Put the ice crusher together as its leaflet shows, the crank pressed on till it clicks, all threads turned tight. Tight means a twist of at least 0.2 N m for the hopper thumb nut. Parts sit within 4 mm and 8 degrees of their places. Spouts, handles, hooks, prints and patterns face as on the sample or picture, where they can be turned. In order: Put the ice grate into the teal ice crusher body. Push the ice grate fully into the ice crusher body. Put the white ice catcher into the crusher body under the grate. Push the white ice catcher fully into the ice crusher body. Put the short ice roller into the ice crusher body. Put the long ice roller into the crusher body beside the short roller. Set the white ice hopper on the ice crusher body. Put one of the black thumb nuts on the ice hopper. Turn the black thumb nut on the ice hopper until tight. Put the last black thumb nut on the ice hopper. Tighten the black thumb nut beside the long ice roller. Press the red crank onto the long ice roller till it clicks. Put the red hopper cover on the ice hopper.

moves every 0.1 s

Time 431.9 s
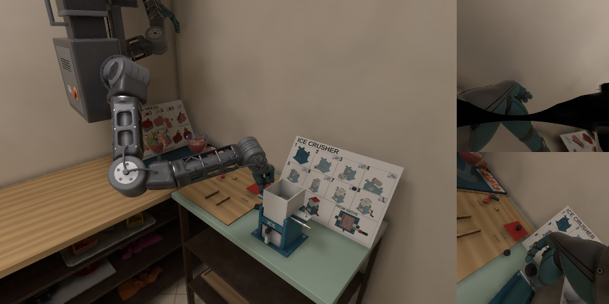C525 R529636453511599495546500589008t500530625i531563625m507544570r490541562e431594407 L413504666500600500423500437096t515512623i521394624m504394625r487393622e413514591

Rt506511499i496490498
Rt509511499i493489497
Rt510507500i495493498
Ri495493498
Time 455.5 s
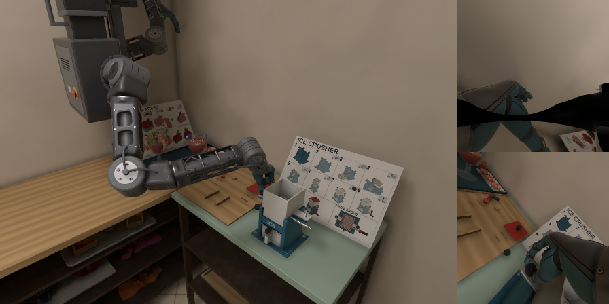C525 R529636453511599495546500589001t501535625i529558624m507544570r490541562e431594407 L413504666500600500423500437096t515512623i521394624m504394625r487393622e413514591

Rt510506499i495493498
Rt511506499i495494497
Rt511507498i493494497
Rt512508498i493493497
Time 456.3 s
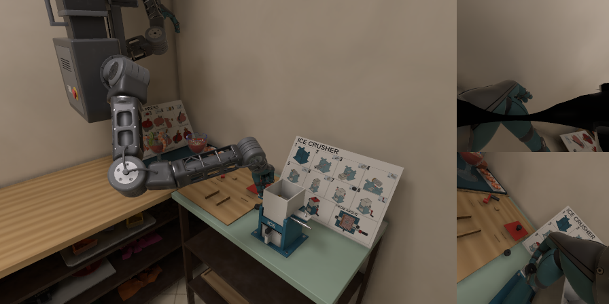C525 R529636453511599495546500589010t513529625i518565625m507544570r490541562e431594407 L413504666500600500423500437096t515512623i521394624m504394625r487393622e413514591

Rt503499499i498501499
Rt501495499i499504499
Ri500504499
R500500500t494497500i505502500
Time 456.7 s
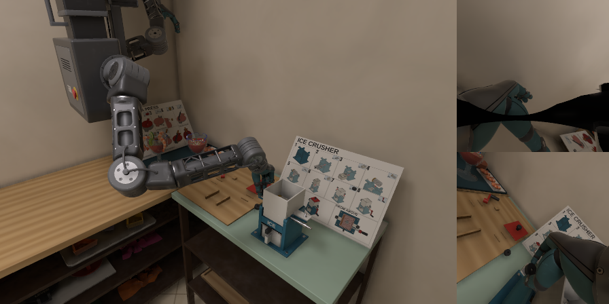C525 R529636453511599495546500589016t517526624i515568625m507544570r490541562e431594407 L413504666500600500423500437096t515512623i521394624m504394625r487393622e413514591

Rt488502500i512498500
Rt483506500i515494500
Rt487509500i512492500
Rt495509500i504492499
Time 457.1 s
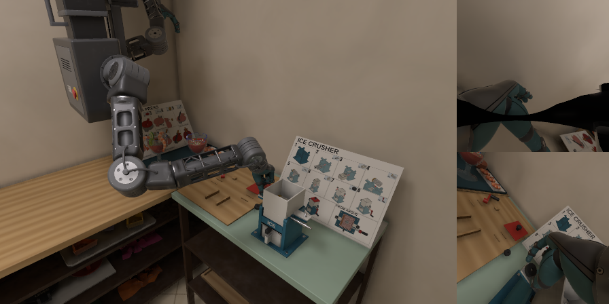C525 R529636453511599495546500589010t500529624i530564625m507544570r490541562e431594407 L413504666500600500423500437096t515512623i521394624m504394625r487393622e413514591

Rt505511499i497490498
Rt509512499i493489497
Rt511507500i495492498
Ri495494498
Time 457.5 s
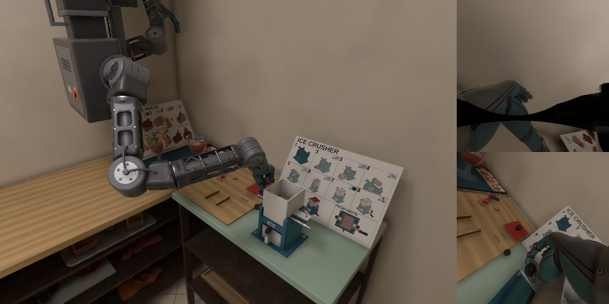C525 R529636453511599495546500589001t501535624i528558624m507544570r490541562e431594407 L413504666500600500423500437096t515512623i521394624m504394625r487393622e413514591

Rt511506499
Rt511507498i495494497
Rt512508498i494493497
Rt512508497i493493497
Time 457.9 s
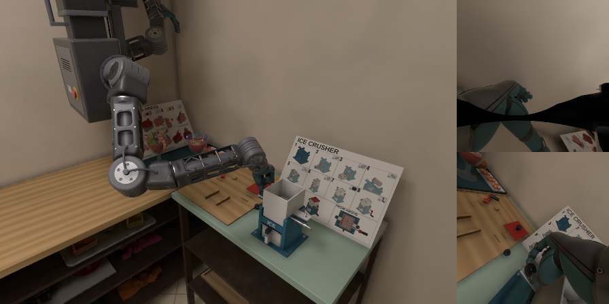C525 R529636453511599495546500589006t506532625i525561625m507544570r490541562e431594407 L413504666500600500423500437096t515512623i521394624m504394625r487393622e413514591

Rt512509497i493492497
Rt511510497i494491497
Rt509511497
Rt504499500i497501500
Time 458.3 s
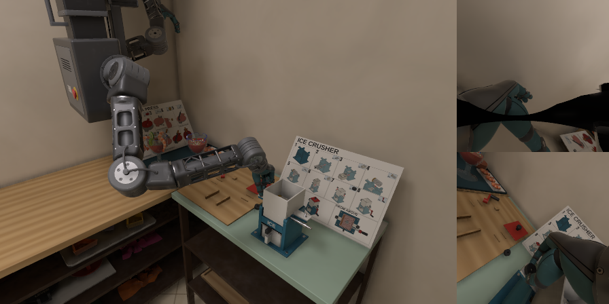C525 R529636453511599495546500589009t514530625i516565625m507544570r490541562e431594407 L413504666500600500423500437096t515512623i521394624m504394625r487393622e413514591

Rt503496500i499504500
Rt502495500i500505500
Rt497496500i503503500
Rt489499500i509500500
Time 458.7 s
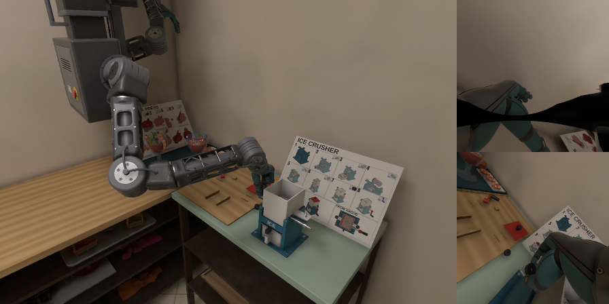C525 R529636453511599495546500589016t516525625i516569625m507544570r490541562e431594407 L413504666500600500423500437096t515512623i521394624m504394625r487393622e413514591

Rt484504500i514495500
Rt485508500i514492500
Rt493509499i508492499
Rt502511499i500491498
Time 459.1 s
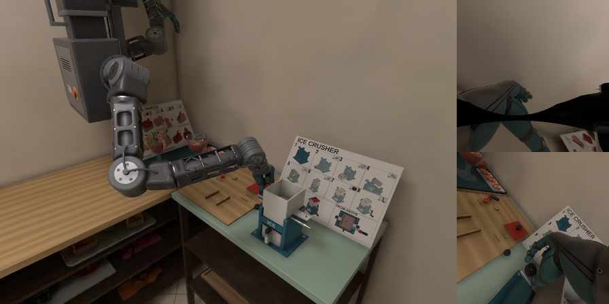C525 R529636453511599495546500589009t500529625i531564626m507544570r490541562e431594407 L413504666500600500423500437096t515512623i521394624m504394625r487393622e413514591

Rt508512499i494489497
Rt509510499i493489497
Rt510506500i495493498
Rt510506499i495494498
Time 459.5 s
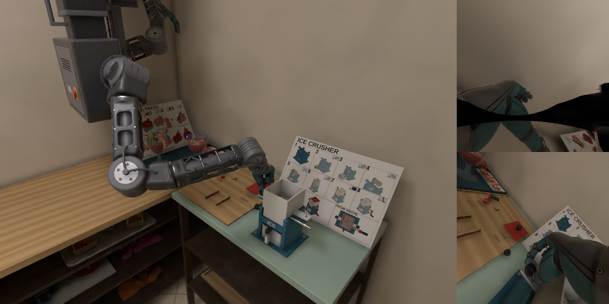C525 R529636453511599495546500589001t502535625i528558625m507544570r490541562e431594407 L413504666500600500423500437096t515512623i521394624m504394625r487393622e413514591

Rt511506498i495494497
Rt512507498i494494497
Rt512508498i493493497
Rt512509498i493492497
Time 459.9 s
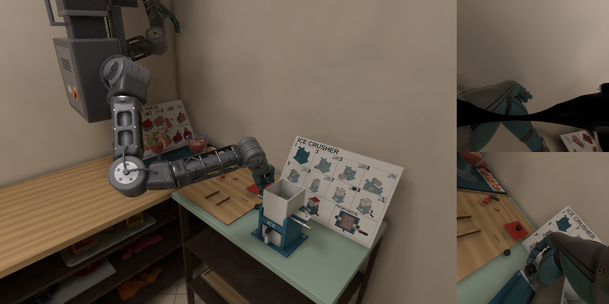C525 R529636453511599495546500589007t507531625i524562625m507544570r490541562e431594407 L413504666500600500423500437096t515512623i521394624m504394625r487393622e413514591

Rt512510497i494491497
Ri496490497
Rt509512496
Rt504498499i498502499
